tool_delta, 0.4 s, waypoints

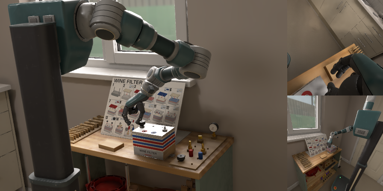R -77 557 1542, -1 100 1, -99 -1 12, 22, tips 20 38 120, 24 75 126, 6 75 126, -10 40 66, -22 40 59. Base. Camera 701, -2 27 96, 100 7 0

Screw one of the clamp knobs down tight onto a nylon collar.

R487521502501500499537t483463503i500501500r500500500l500500499 B500499498
